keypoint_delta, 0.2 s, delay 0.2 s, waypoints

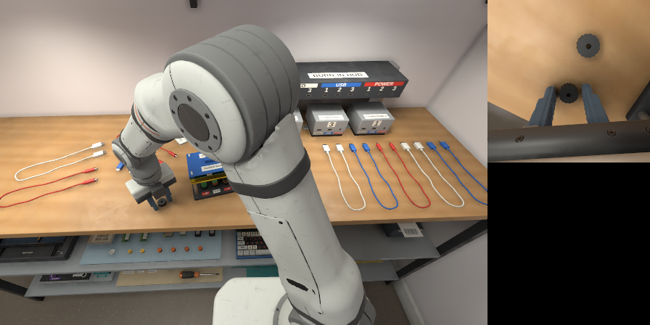R -241 568 356, 0 100 1, 76 0 65, 34. Base. Camera 582, 0 74 67, 100 0 0

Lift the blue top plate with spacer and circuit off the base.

R500490500497500497503500503 B499500500
